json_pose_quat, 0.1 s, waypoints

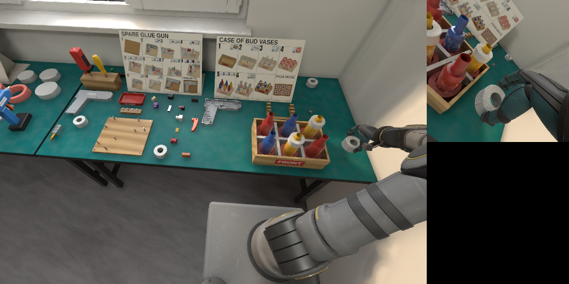R 428 -322 170, 0 -1 -100, 100 2 0, 52, tips 13 6 105, 18 71 105, 3 71 105. Base. Head 4 57. Camera 9 163 770, 54 4 -84, 7 -100 0
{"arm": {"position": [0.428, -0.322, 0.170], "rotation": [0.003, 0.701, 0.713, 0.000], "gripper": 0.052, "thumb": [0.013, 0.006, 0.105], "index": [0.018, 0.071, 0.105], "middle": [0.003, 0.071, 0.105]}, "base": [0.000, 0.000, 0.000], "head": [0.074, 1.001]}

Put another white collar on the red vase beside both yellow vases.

{"arm": {"position": [0.444, -0.271, 0.210], "rotation": [0.000, 0.708, 0.706, -0.001], "gripper": 0.037, "thumb": [0.013, 0.013, 0.105], "index": [0.018, 0.068, 0.105], "middle": [0.003, 0.069, 0.105]}, "base": [-0.001, 0.000, 0.000], "head": [0.061, 1.001]}
